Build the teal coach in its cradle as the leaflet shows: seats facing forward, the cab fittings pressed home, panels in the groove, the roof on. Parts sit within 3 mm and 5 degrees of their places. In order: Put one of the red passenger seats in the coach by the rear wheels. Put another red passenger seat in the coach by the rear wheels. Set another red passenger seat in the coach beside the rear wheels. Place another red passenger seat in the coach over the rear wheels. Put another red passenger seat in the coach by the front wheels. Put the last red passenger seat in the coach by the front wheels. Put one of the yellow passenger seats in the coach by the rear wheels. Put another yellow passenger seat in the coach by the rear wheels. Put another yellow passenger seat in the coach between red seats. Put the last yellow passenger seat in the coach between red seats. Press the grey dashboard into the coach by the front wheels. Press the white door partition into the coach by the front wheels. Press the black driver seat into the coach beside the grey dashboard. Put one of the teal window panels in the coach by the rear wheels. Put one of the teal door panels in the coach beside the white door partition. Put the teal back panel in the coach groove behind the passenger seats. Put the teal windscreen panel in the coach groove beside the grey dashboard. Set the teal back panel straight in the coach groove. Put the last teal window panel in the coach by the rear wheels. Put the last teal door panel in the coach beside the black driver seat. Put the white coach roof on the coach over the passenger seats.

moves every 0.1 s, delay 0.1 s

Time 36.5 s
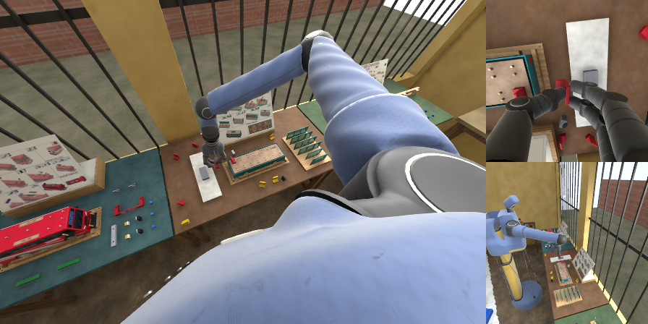C557 R461692372493600500403493477002t500488676i515512678m485512678e559564399 E473557

R554487500500490499500
R545502500500491499500
R534516500499493499500
R519523499499496499500e516510495
R506523499
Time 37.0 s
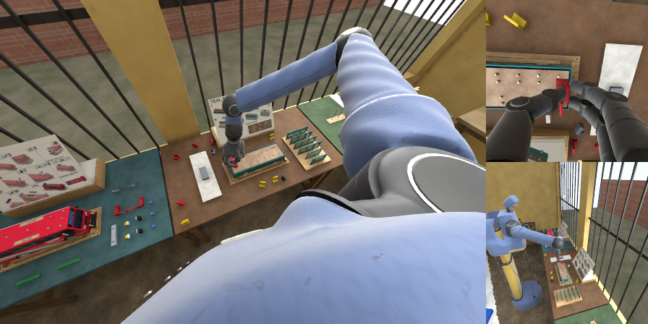C557 R485693373494600498408494462002t500488676i515512678m485512678e584561394 E473557

R499513499
hold
hold
hold
R500499499
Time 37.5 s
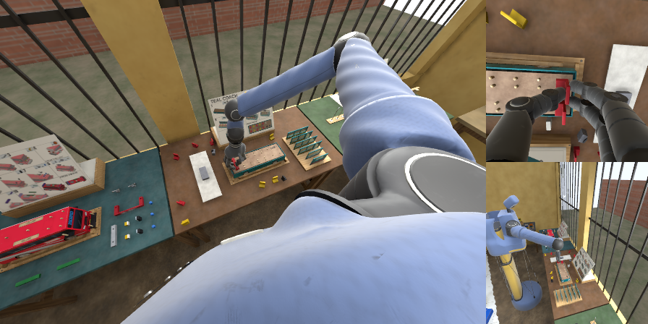C557 R486698373494600498408494462002t500488676i515512678m485512678e585564394 E473557

R500500499500500501500
R502500500500500503500
R502501500500500503500
R501501499
R500503498
